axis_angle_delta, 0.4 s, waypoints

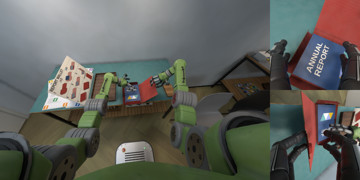R 590 -217 145, -1 61 -79, -1 79 61, 40, tips 18 -28 146, 18 28 147, -18 28 147, -18 -28 147. L 671 -17 65, 22 -70 -68, -91 -39 11, 126, tips 18 74 146, 18 -74 147, -18 -73 147, -18 74 147. Base. Head -5 55. Camera 108 -7 780, 57 -5 -82, -9 -100 0

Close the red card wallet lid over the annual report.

right position: -0.1 0.0 0.0; gripper: 4.0; thumb: 0.0 0.1 0.0; index: 0.0 0.0 0.0; middle: 0.0 0.0 0.0; ring: 0.0 0.0 0.0
left position: 0.0 0.6 -0.4; rotation: 0.02 -0.25 -0.97 2.0; index: 0.0 0.0 0.0; middle: 0.0 -0.1 0.0; ring: 0.0 0.0 0.0
base: 0.0 0.0 0.0
head: -0.1 0.0
